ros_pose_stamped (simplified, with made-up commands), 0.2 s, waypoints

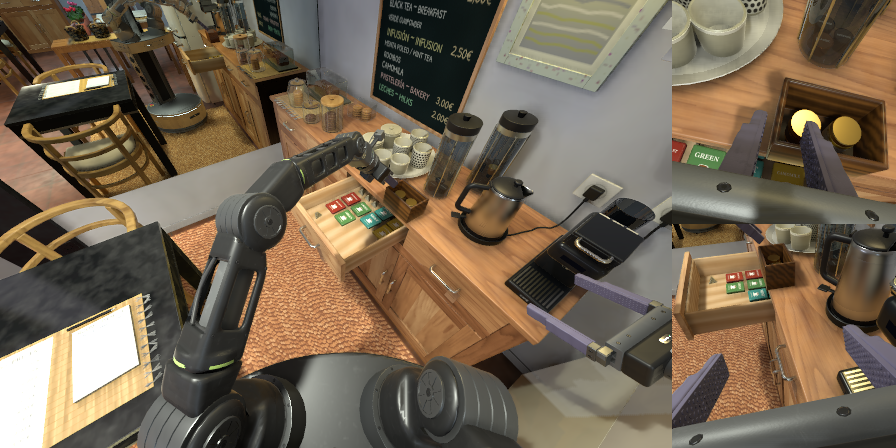R 208 -443 1069, 83 24 -50, 37 -91 18, 110. L 683 -231 971, 33 -59 -73, -87 -49 0, 35. Camera 48 -7 1511, 64 -4 -77, -6 -100 0
right_pose: {position: {x: 0.2082, y: -0.4432, z: 1.0694}, orientation: {x: -0.840, y: -0.209, z: -0.501, w: 0.017}}
right_gripper: {position: 0.1100}
left_pose: {position: {x: 0.6825, y: -0.2305, z: 0.9706}, orientation: {x: 0.803, y: -0.471, z: 0.315, w: 0.185}}
left_gripper: {position: 0.0346}

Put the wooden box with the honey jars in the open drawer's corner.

right_pose: {position: {x: 0.2084, y: -0.4433, z: 1.0693}, orientation: {x: -0.839, y: -0.210, z: -0.501, w: 0.016}}
left_pose: {position: {x: 0.6860, y: -0.2357, z: 0.9640}, orientation: {x: 0.803, y: -0.471, z: 0.315, w: 0.185}}
left_gripper: {position: 0.0276}
